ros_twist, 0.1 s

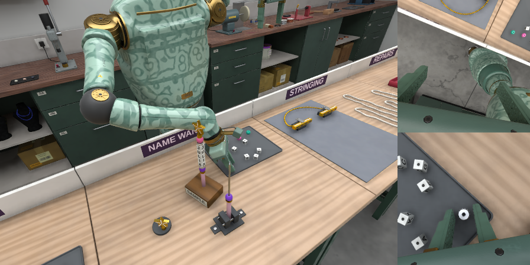R 482 -69 21, 30 30 -91, 70 -71 0, 29. L 282 350 395, 0 0 -100, 0 -100 0, 110. Base. Camera 858 -472 564, -65 48 -59, 63 78 -7

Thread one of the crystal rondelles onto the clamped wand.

right_twist: {linear: {x: -0.002, y: 0.004, z: 0.001}, angular: {x: 0.00, y: 0.00, z: 0.00}}
right_gripper: {position: 0.013}
left_twist: {linear: {x: 0.000, y: 0.000, z: 0.000}, angular: {x: 0.00, y: 0.00, z: 0.00}}
left_gripper: {position: 0.110}
cmd_vel: {linear: {x: 0.000, y: 0.000}, angular: {z: 0.00}}
